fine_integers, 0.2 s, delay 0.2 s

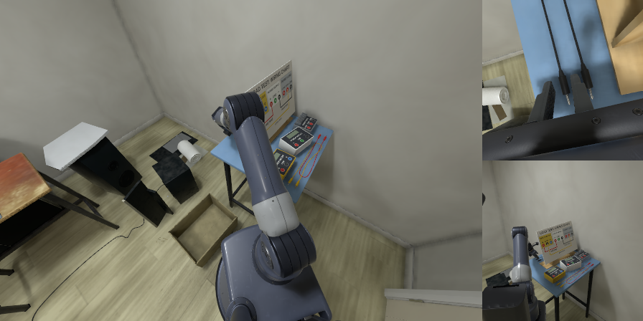R 706 -15 28, 32 -38 -87, -77 -64 0, 25. Base. Camera 14 135 687, 59 -15 -79, -25 -97 0
70563,-1531,2828,25793,-12051,6798,2537,0,0,0

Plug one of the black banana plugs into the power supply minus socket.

70569,-1547,1782,25793,-12053,6790,2537,6,4,0
